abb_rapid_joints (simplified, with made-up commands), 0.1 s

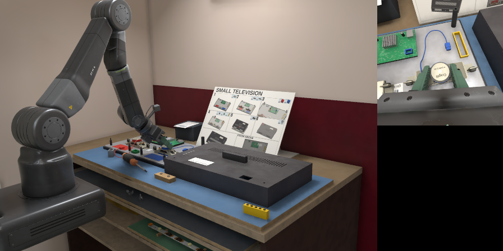R joints -10 51 110 -151 27 167, 603 101 68, 70 -11 -71, -15 -99 0, 42. Torso joints 462. Base. Camera -338 -994 482, 68 69 -23, 71 -71 -4
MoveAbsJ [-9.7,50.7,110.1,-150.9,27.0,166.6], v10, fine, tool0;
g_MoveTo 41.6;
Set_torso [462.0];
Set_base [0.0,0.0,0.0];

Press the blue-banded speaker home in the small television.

g_MoveTo 31.7;
Set_base [0.0,-0.1,0.0];
